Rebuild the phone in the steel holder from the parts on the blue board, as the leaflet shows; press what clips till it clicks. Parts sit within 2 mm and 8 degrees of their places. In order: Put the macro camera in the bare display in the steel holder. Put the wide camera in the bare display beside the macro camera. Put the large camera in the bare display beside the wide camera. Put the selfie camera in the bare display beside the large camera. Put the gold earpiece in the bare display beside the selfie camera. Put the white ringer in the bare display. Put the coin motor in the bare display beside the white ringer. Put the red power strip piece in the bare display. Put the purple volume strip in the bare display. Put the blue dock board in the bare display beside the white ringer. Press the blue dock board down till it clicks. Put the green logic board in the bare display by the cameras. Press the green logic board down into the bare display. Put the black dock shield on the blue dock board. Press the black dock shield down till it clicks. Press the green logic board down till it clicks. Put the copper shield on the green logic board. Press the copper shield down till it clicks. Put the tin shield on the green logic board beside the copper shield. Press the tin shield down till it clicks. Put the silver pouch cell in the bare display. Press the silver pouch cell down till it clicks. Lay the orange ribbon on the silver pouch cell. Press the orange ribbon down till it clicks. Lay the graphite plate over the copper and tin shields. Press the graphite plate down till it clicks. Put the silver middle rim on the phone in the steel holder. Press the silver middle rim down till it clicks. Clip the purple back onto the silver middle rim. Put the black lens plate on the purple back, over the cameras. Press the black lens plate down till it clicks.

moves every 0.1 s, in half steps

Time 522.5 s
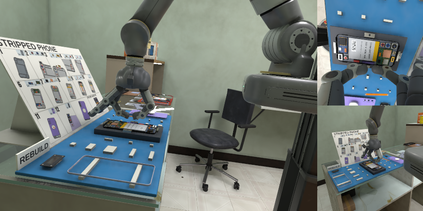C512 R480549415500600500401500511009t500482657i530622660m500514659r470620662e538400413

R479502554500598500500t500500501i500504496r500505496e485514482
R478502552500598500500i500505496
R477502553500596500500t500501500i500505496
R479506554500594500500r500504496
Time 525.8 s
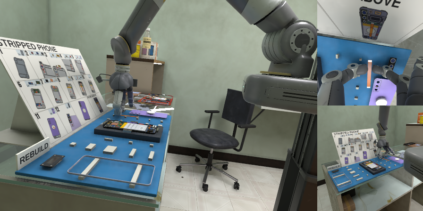C512 R464557454500600500500500600009t500482658i530623658m500515660r470625657e522418416

R500508500
R500504500
hold
Rm500501501
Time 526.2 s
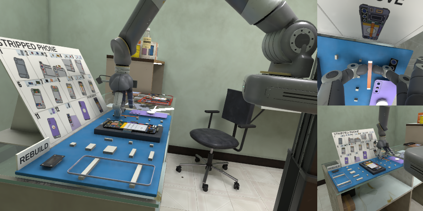C512 R464559454500600500500500600009t500483658i530623658m500515660r470625657e521418416

Rt500504500m500496500
Rt500505500
Rm500495500
Rt500504500m500495500
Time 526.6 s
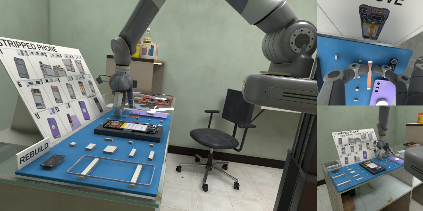C512 R464558454500600500500500600004t500485658i530623658m500512661r470625657e521418416

Rt500500499i500500499m500498499r500498502
Ri500499501r500496503
Ri500499501
hold
Rm500499499r500497502
